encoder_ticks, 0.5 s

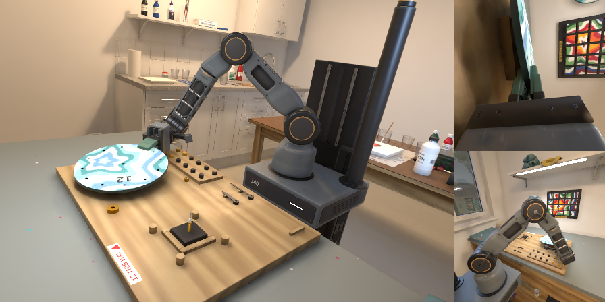R joints 51 43 110 -87 -77 -63, 487 -236 80, 85 50 -17, 15 9 99, 8. Torso joints 486. Base. Camera 858 517 393, -64 -69 -33, -75 65 12
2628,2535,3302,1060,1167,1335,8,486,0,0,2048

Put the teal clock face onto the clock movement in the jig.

2477,2403,3520,1387,1213,1213,0,486,0,0,2048
